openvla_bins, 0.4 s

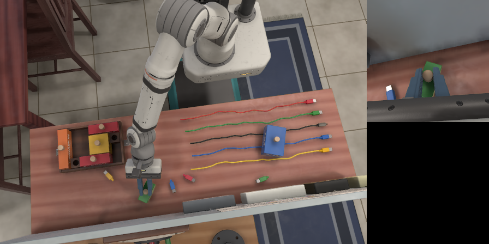R -127 235 1003, 0 88 48, -100 0 0, 18. Camera 1099, 0 -24 -97

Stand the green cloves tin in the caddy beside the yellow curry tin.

128 125 119 128 128 128 1
